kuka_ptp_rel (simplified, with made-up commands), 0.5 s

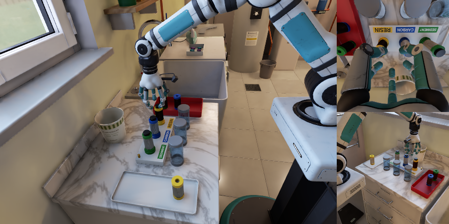R joints 15 35 86 0 60 -44, 644 -152 185, 0 0 -100, 87 49 0, 53, tips 0 -34 147, 35 -10 147, 22 27 147, -23 27 147, -35 -10 147. Torso joints 846. Base. Camera 479 557 650, 12 -80 -59, -99 -9 -8

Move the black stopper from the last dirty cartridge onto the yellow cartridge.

PTP_REL {A1 3.67, A2 1.64, A3 -1.41, A4 0.01, A5 -0.25, A6 -3.67}
GRIP(52.6)
SET_index({index_x -0.9, index_y 0.5, index_z 0.0})
SET_middle({middle_x -1.3, middle_y -0.2, middle_z 0.2})
SET_ring({ring_x 1.3, ring_y -0.1, ring_z -0.1})
SET_little({little_x 2.4, little_y 0.0, little_z 0.1})
